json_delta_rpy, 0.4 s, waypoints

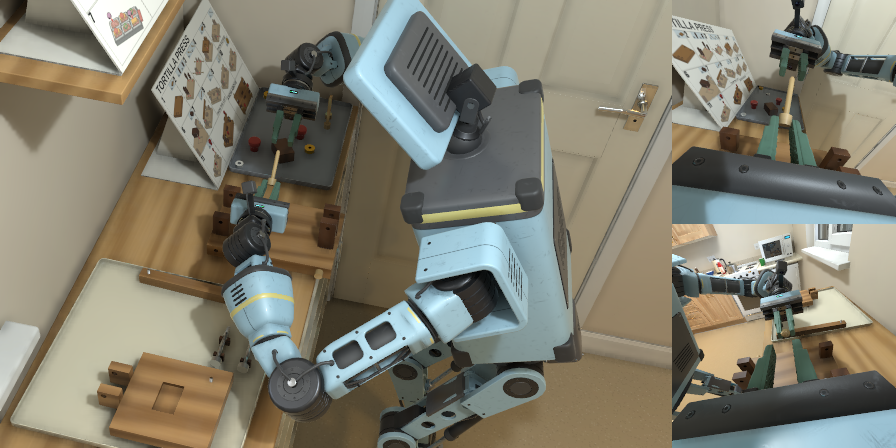R 464 -138 232, 0 95 -32, 100 1 1, 24. L 465 -31 181, 0 -99 -15, -100 0 0, 16. Base. Camera 220 1237 1380, 5 -71 -71, -98 -18 10

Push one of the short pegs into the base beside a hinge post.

{"right": {"position": {"x": 10.7, "y": -82.6, "z": -2.8}, "rotation": {"roll": -10.9, "pitch": -11.2, "yaw": 9.1}}, "left": {"position": {"x": 38.4, "y": 54.3, "z": -32.4}, "rotation": {"roll": 20.0, "pitch": -0.1, "yaw": 0.0}, "grip": 0.00}, "base": {"forward": 0.0, "left": 0.1, "turn_left": 0.0}}
